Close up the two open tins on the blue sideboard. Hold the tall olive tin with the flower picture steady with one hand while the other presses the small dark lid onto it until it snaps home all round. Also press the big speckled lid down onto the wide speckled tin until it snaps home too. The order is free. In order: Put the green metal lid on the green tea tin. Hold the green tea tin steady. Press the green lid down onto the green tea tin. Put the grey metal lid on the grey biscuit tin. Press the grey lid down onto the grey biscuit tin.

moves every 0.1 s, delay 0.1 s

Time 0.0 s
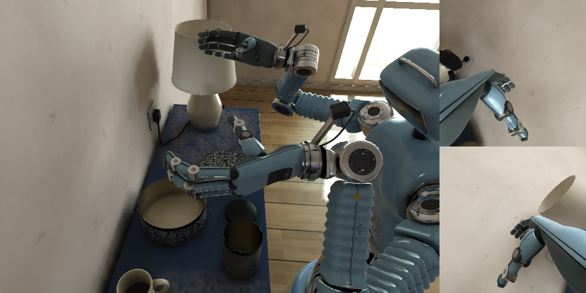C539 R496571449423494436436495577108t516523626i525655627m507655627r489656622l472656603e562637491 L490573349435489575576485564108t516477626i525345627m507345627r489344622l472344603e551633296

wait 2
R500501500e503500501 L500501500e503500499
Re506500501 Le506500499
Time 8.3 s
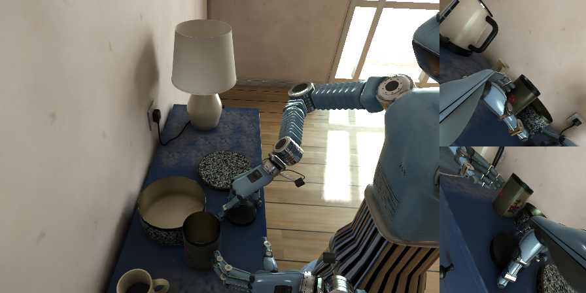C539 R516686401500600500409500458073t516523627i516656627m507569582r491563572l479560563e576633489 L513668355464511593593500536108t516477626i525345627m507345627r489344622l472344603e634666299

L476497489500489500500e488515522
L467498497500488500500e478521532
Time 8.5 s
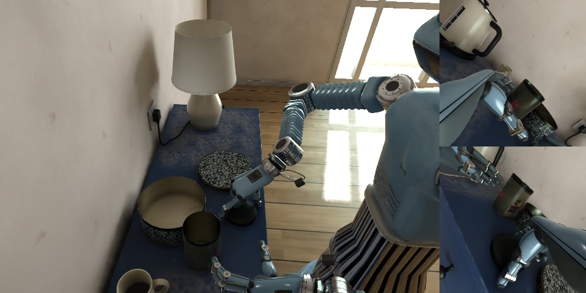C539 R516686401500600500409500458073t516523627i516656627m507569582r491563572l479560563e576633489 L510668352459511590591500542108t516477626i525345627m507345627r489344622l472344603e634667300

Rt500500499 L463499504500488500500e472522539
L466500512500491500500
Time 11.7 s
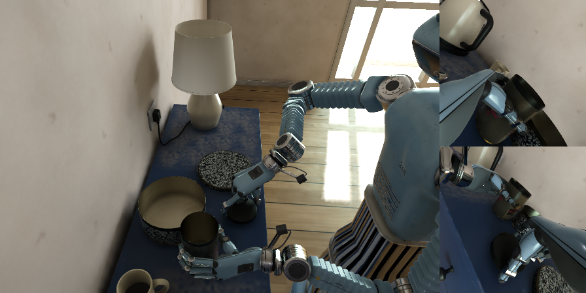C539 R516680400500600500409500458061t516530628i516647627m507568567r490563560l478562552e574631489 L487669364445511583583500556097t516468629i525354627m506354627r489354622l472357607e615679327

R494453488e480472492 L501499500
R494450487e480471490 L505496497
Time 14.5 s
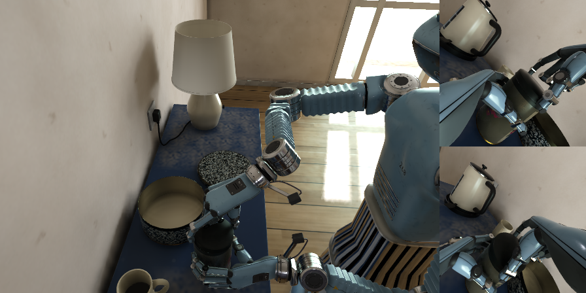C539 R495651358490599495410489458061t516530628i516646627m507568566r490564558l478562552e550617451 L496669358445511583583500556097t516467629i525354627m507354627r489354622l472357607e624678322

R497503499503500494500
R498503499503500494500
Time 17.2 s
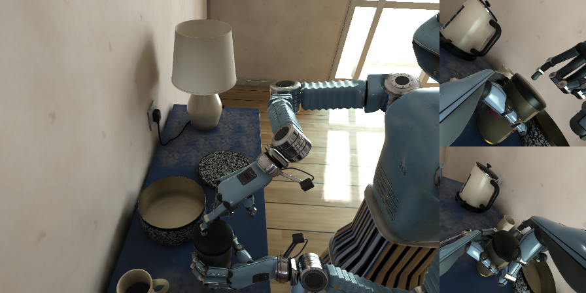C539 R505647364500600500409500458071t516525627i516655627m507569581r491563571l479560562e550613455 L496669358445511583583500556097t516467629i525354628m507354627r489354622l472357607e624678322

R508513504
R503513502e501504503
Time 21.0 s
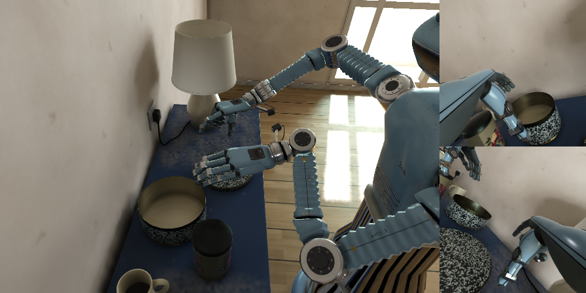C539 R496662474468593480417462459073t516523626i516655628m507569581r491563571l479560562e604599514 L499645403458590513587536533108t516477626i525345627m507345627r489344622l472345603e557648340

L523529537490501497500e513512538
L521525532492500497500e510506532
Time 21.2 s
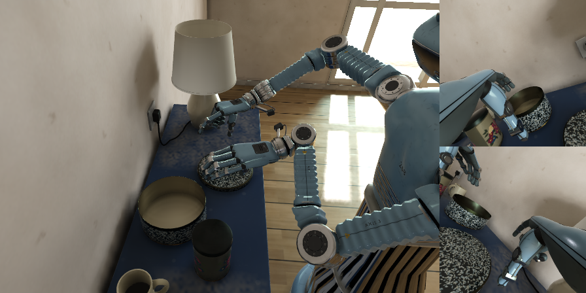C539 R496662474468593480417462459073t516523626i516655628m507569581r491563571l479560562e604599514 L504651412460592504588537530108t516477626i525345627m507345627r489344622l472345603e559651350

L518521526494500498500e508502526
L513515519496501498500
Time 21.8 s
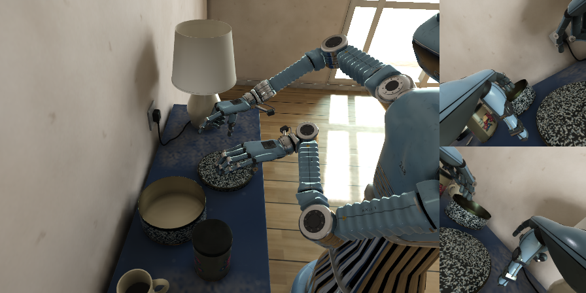C539 R495662474468593480417462459073t516523626i516655628m507569581r491563571l479560562e604599514 L513662424462592493589538525108t516477626i525345627m507345627r489344622l472345603e564652363

hold
hold
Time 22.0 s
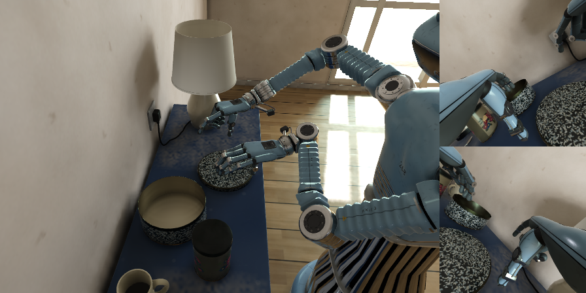C539 R495662474468593480417462459073t516523626i516655628m507569581r491563571l479560562e604599514 L513662424462592493589538525108t516477626i525345627m507345627r489344622l472345603e564653363

L500500500
R500501499
Re499500499 Le503496500
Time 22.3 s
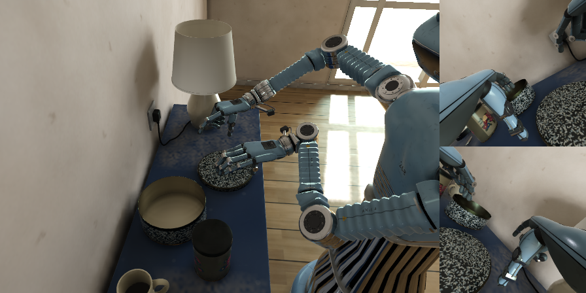C539 R495662474468593480417462459073t516523626i516655628m507569581r491563571l479560562e604599514 L513662424463592493589538525108t516477626i525345627m507345627r489344622l472345603e564653363

Re499498499 L500501500e505492499
R501499500e499496498 Le507489498
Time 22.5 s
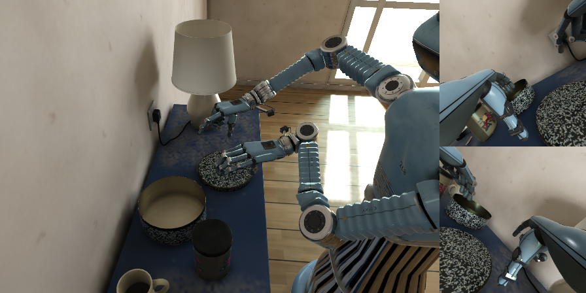C539 R495662474468593480417463459073t516523626i516655628m507569581r491563571l479560562e604599514 L512662424463593493589538525108t516477626i525345627m507345627r489344622l472345603e564652363

Re498497497 L501501499e508488497
R500501500e498496497 Le508486498
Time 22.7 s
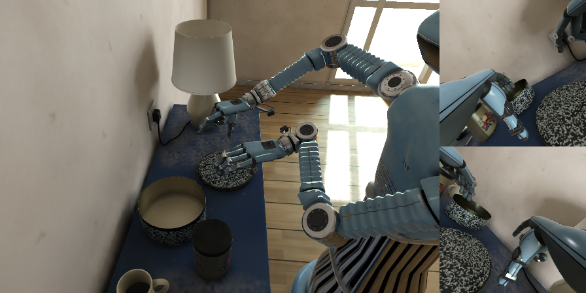C539 R496662474468593480417462459073t516523626i516655628m507569581r491563571l479560562e604598513 L512662424462592493589538525108t516477626i525345627m507345627r489344622l472345603e566650363

Re497496496 Le508485498
Re498495496 Le509485499
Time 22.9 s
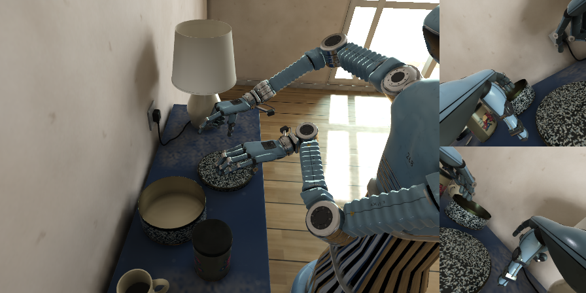C539 R495662474468593480417462459073t516523626i516655628m507569581r491563571l479560562e603597513 L513662424462592493589538525108t516477626i525345627m507345627r489344622l472345603e568647362

Re498495496 Le508486499
R501500499e498496496 Le507487500
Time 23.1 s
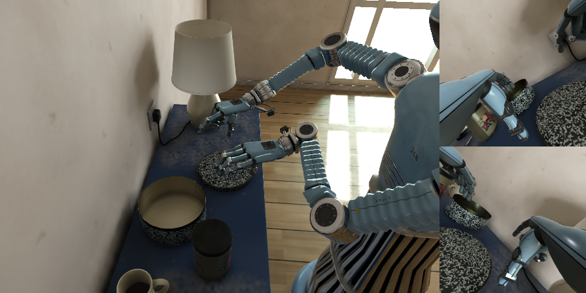C539 R495662474468593480417462459073t516523626i516655628m507569581r491563571l479560562e602596512 L513662424462592493589538525108t516477626i525345627m507345627r489344622l472345603e569643362

Re499496497 L500499500e505489500
R500498500e499497498 Le504492500
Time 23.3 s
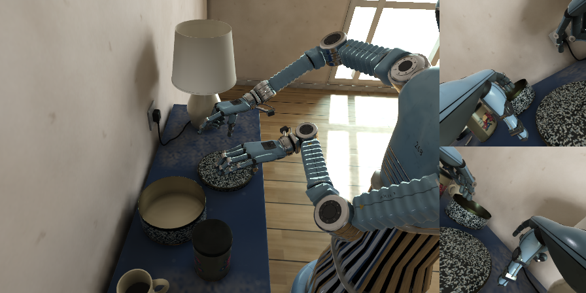C539 R496662474468593480417462459073t516523626i516655628m507569581r491563571l479560562e602595511 L513662424462592493589538525108t516477626i525345627m507345627r489344622l472345603e571640361

hold
hold
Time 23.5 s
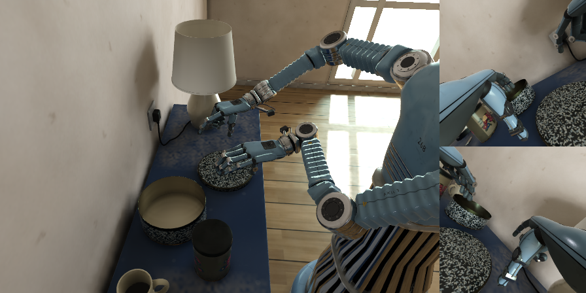C539 R496662474468593480417462459073t516523626i516655628m507569581r491563571l479560562e602595510 L513662424462592493589538525108t516477626i525345627m507345627r489344622l472345603e572638361

hold
hold
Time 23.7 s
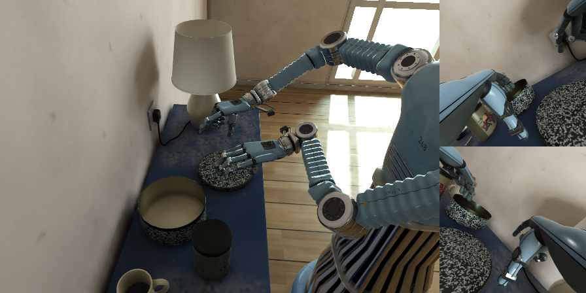C539 R496662474468593480417463459073t516523626i516655628m507569581r491563571l479560562e602595510 L513662424463593493589538525108t516477626i525345627m507345627r489344622l472345603e572638361

R500502499501500497500 L499502499501500497500
R498507498503500494500 L498506499502500494500
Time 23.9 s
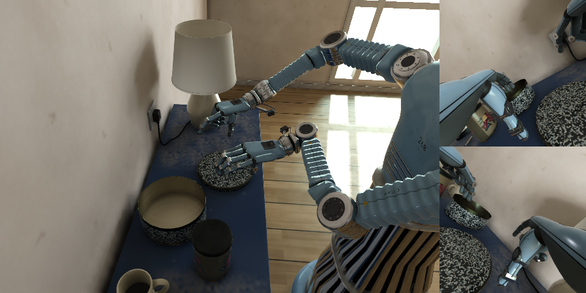C539 R496662474468593480416463459073t516523626i516655628m507569581r491563571l479560562e602595510 L513662424463593493589537525108t516477626i525345627m507345627r489344622l472345603e572638361

R497513497505500491500 L497512499503500490500
R496517496506500488500 L495516498504500487500
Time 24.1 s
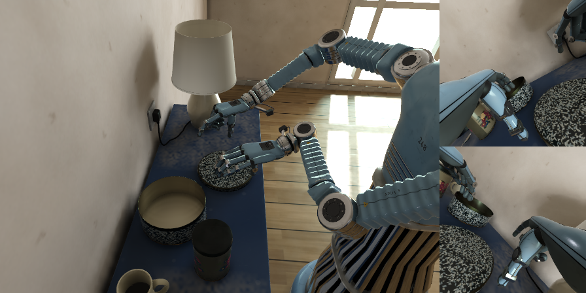C539 R495665473474595483415469458073t516523626i516655628m507569581r491563571l479560562e600593510 L512665424469595495591532526108t516477626i525345627m507345627r489344622l472345603e572639361

R495519496507500486500 L494519498505500485500
R495520496508500485500 L493521498505500484500
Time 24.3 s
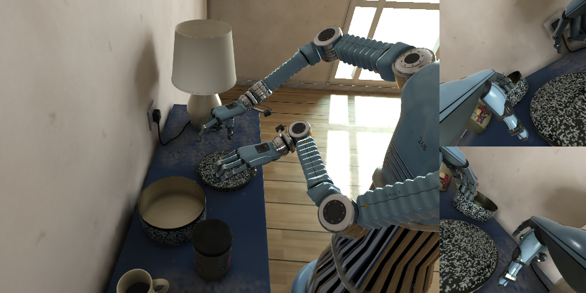C539 R495669473483598487412479457073t516523626i516655628m507569581r491563571l479560562e595590508 L511669424479598498594521526108t516477626i525345627m507345627r489344622l472345603e573639361

R496522497508500487500 L495523498504500486500
R497523497506500490500 L496523499503500490500
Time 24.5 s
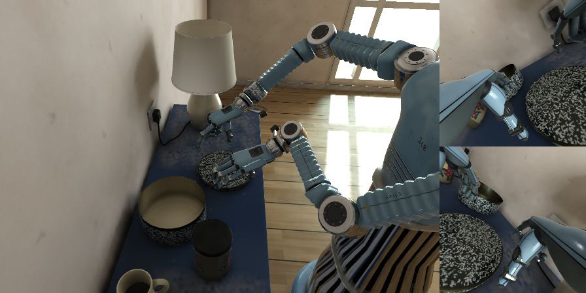C539 R494674472494600492410491456073t516523626i516655628m507569581r491563571l479560562e587585504 L510674424492600501596508527108t516477626i525345627m507345627r489344622l472345603e573639361

R499522497504500494500 L498522501502500494500e501500501
R501519497 L499519503e501499502
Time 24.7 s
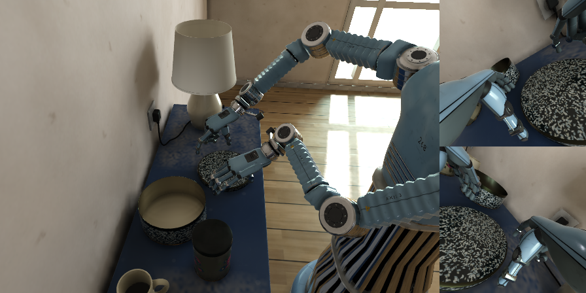C539 R494679472501600496410499456073t516523626i516655628m507569581r491563571l479560562e581584500 L510679424499600503596501527108t516477626i525345627m507345627r489344622l472345603e573640361

R504514496 L500513505e500498504
R505509495500500500500 L500508506e498497505
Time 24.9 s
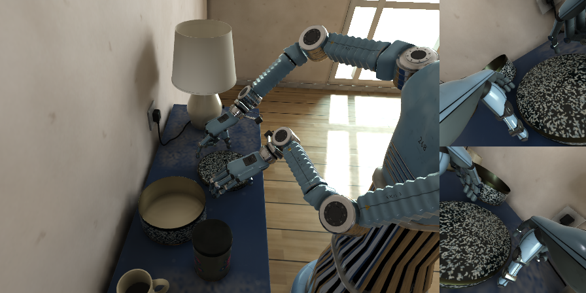C539 R494683471502600497410500456073t516523626i516655628m507569581r491563571l479560562e579586498 L510683425500600503596500527108t516477626i525345627m507345627r489344622l472345603e574639362

R504504493 L500503507e496495506
R505501493 L500501507e496494506
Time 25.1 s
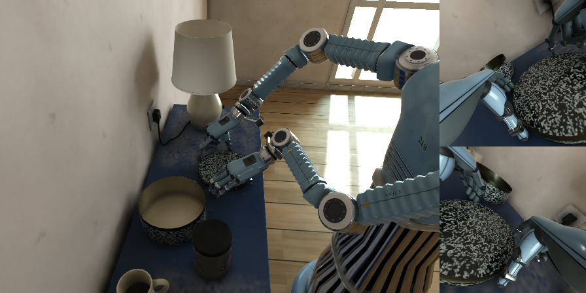C539 R495685470502600497410500456073t516523626i516655628m507569581r491563571l479560562e580588498 L510685426499600503596500527108t516477626i525345627m507345627r489344622l472345603e573639363

R505499494 L500499507e495493505
R504500493 L499499506e495494505
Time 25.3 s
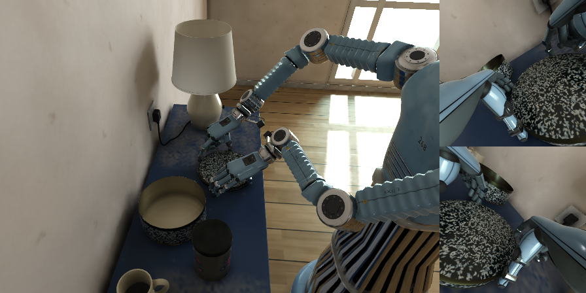C539 R496685469502600497410500456073t515523626i515656627m507569581r491563571l479560562e581588499 L510685428499600503596500527108t515477626i524345627m507345627r489344622l472345603e572637364

R503500493 L499499505t503500500e497496504
Ri502499500
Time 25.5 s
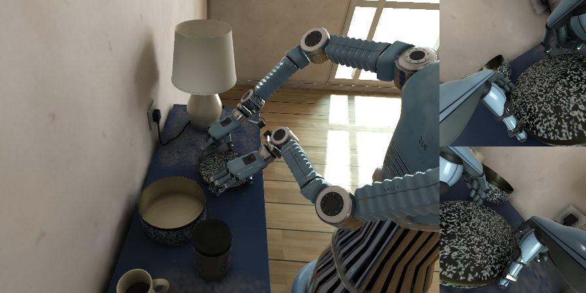C539 R496685469501600498410500456074t514522626i514656627m507569581r491563571l479560562e581589499 L510685428499600503596500527108t513477626i524344627m507345627r489344622l472345603e571636365

Rt504500500 Lt505500500i502500501
Ri503498501 Li502501501
R502499494i504498501 L499498503t506502500
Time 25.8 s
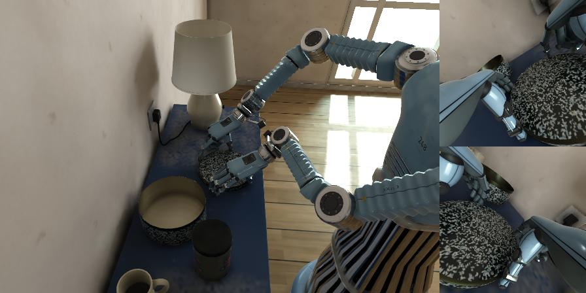C539 R496685469502600498410500456073t514523626i514657626m507569581r491563571l479560562e581588499 L510685428500600503596500527108t513476626i524343627m507345627r489344622l472345603e571636365

R502493493t505500500i504497502 L499492503t506502500e495494502
R502487492t505499500i504496502 L499485503t507502500i502502501e489489500
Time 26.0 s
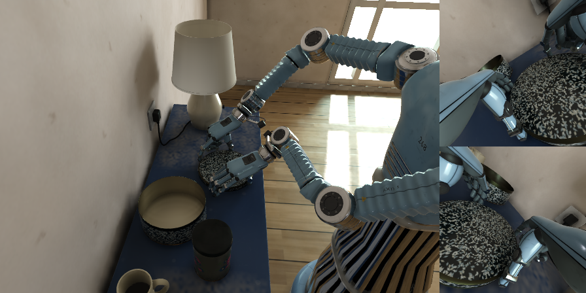C539 R496684469502600498410500456073t514524626i515657626m507569581r491563571l479560562e581588499 L510685428500600503596500527108t514477626i524344627m507345627r489344622l472345603e571636365

R501479490499500500500 L497477502501500501500i502502501e488488498
R499472488499501500500t505498500i503495502 L495469500e489489497
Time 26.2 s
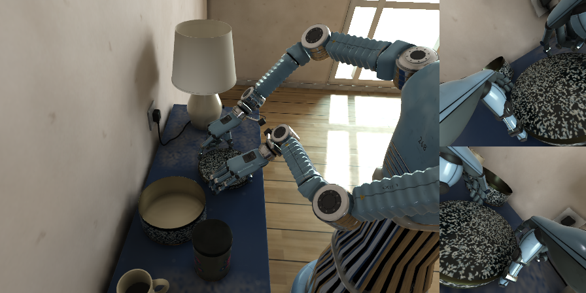C539 R496681469501600498410500457073t515524626i516657626m507569581r491563571l479560562e581586500 L510681428499600503596500526108t515477626i525344627m507345627r489344622l472345603e569634364

R497463485 L492460497501501500500t507501500i502502501e487487494
R496458481498502499500t506499500i503495502 L489457493501502500500e485485491
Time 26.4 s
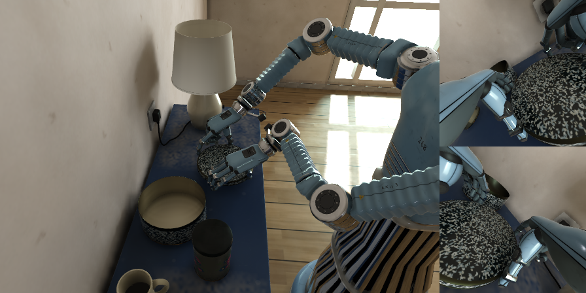C539 R495674468501600498409500458073t515523626i516657626m507569581r491563571l479560562e582581500 L508675427499600503597500525108t515477626i525344627m507345627r489344622l472345603e566632362

R492461474498504499500i503495502 L482460486501503500500
R488470467499506499500i503495503 L476467479501505500500i501503501
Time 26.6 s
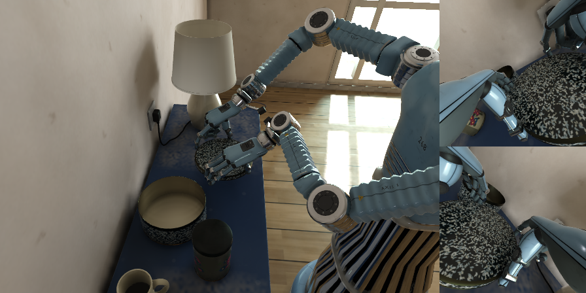C539 R493665466501600498408500460073t515523626i516656627m507569581r491563571l479560562e581573499 L506666424499600503597500522108t515477626i525344627m507345627r489344622l472345603e563629359

R484482461499507499500t506499500 L471479474501506501500
R482492457498508500500 L468490470501507501500t507501500
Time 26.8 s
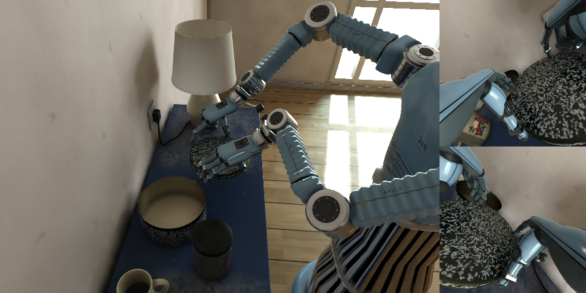C539 R490660460501600498407501465073t515523626i516656627m507569581r491563571l479560562e579568497 L500660418500600502598500517108t515477626i525344627m507345627r489344622l472345603e560627353

R481498456498508500500i503494503 L467497469501508500500
R481500456498509500500 L467498470502507501500
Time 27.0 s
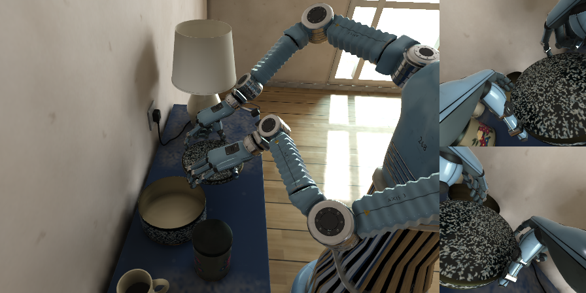C539 R485659453501600498405500470073t515523626i516656627m507569581r491563571l479560562e576569494 L493660410500600502599500511108t516477626i524345627m507345627r489344622l472345603e558625345

R481500455499509500500t506500500 L467499470502507501500
R481501455499509500500t507500500 L467500470501508501500t507501500
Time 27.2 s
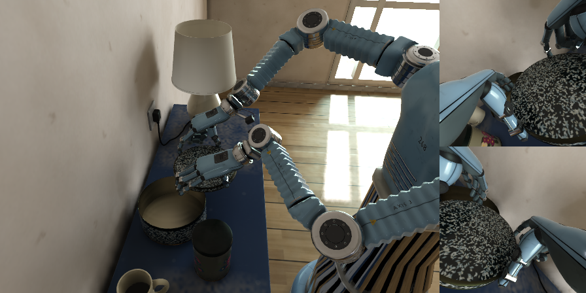C539 R481660446501600498403501477073t515522626i516656628m507569581r491563571l479560562e571572490 L486660403500600502600499505108t516477626i524345627m507345627r489344622l472345603e558624337

R481501455498509500500e477510468 L467499470501507501500i502503500
R481501455498509500500 L468499471502507501500
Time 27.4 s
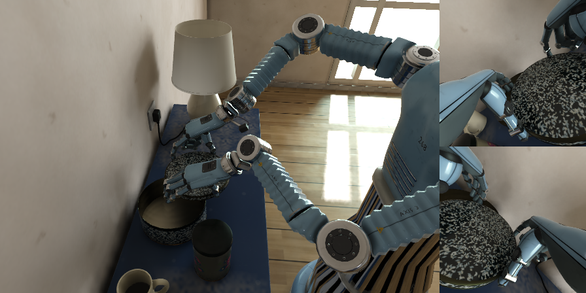C539 R476660438501600498401501483073t516523626i517656628m507569581r491563571l479560562e567574485 L478660395501600502600499498108t516478626i524345627m507345627r489344622l472345603e557622330

R482500457499508500500t506499500i502494502 L470498474502507501500
R484500460499508500500i502493502 L473499477501506501500
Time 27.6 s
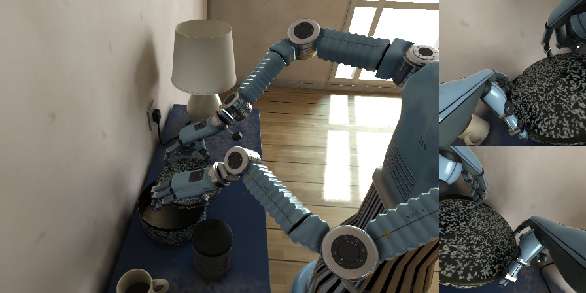C539 R471661431501600498401501489073t516523626i517656628m507569581r491563571l479560562e562576478 L471661387501600502600499492108t516478626i525345627m507345627r489344622l472345603e557619325

R486500466498507501500 L477499482501505502500i502502501
R489500471498505501500t506499500 L482499487502504502500i502502502
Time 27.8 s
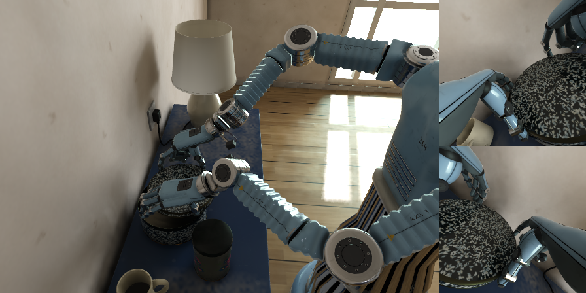C539 R468661425501600498400501494073t516523626i517655627m507569581r491563571l479560562e558578471 L465661381502600502599499487108t517478626i525345627m507345627r489344622l472345603e557617322

R493499477499504500500i501494502 L488498493502502501500
R496499481499503500500 L492497497501501501500
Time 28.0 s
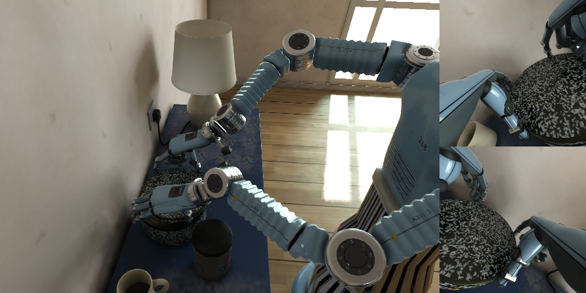C539 R465661421500600498400500497073t517522626i517655627m507569581r491563571l479560562e556580466 L461661377501600503599499483108t517478626i525345627m507345627r489344622l472345603e556616321

R498498486 L496498502t506500500i501503501
Rt505500500
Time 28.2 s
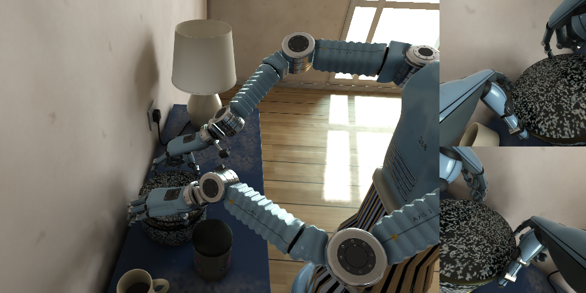C539 R464661419500600498400500499073t517522626i517655627m507569581r491563571l479560562e555581464 L459661375501600503598500482108t517478626i526345628m507345627r489344622l472345603e556615320

Lt505500501
Rt504500500
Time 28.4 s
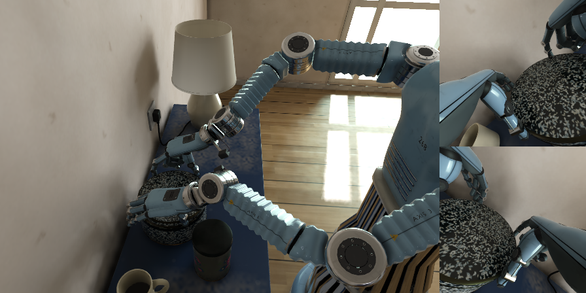C539 R464661419500600498400500499073t517522626i517655627m507569581r491563571l479560562e555581463 L459661375501600502598500482108t517478626i526345627m507345627r489344622l472345603e556614320

Lt505500500
Lt505501499i500503501
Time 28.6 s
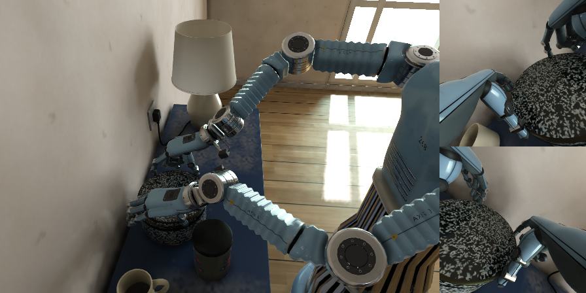C539 R464661419500600498400500499073t517523626i517655627m507569581r491563571l479560562e555581463 L459661375501600502598500482108t517477627i526345627m507345627r489344622l472345603e556614320

Ri501494503 Lt505501499
Lt505499500
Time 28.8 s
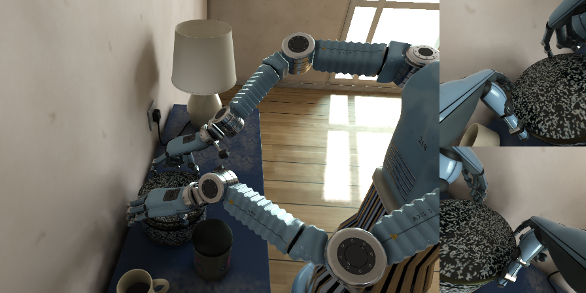C539 R464661419500600498400500499073t517523626i517655627m507569581r491563571l479560562e555581463 L459661375501600502598500482108t517478626i525345627m507345627r489344622l472345603e556614320

Rt504500501 Lt504500500
R501499492498501500500t503500500
R500502495497501500500i501494502 L500499510499499500500
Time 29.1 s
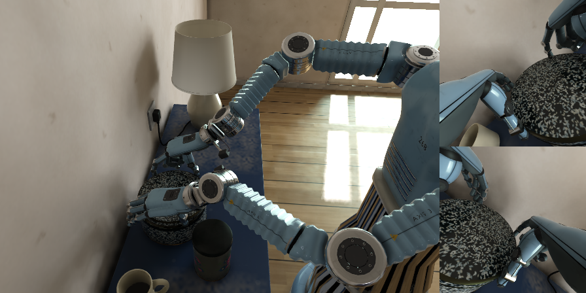C539 R464661419500600498400500499074t517522626i516655628m507569581r491563571l479560562e555581463 L459661375501600502598500482108t517477626i525345627m507345627r489344622l472345603e556614320

R498506498495501500500 L498501514497500501500
R499509499495501500500 L498502514497500501500i500503501
